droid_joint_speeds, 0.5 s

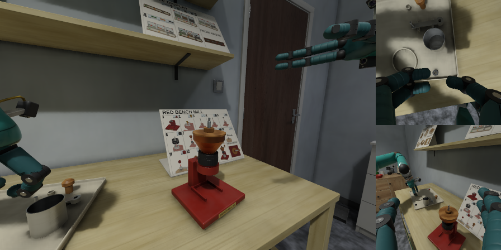R joints 48 45 9 91 121 -82 42, 488 -193 386, 11 99 -7, 99 -10 6, 126, tips 0 -75 146, 12 74 147, -12 74 147. L joints 90 91 -83 141 -104 80 -7, 350 307 141, 24 18 -96, 19 -97 -13, 22, tips 0 20 129, 12 -19 130, -12 -19 130. Torso joints 478. Base. Camera 200 9 273, 99 9 -14, 9 -100 0

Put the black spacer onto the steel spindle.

[0.00, 0.00, 0.00, 0.00, 0.00, 0.00, 0.00, 0.00, 0.000, 0.000, 0.000, 0.000, 0.000, 0.000, 0.000, 0.000, 0.000, -0.43, -0.03, -0.17, -0.11, -0.41, -0.32, 0.07, 0.82, 0.000, 0.000, 0.000, 0.000, 0.000, 0.000, 0.000, 0.000, 0.000, 0.000, 0.000, 0.000, 0.000]
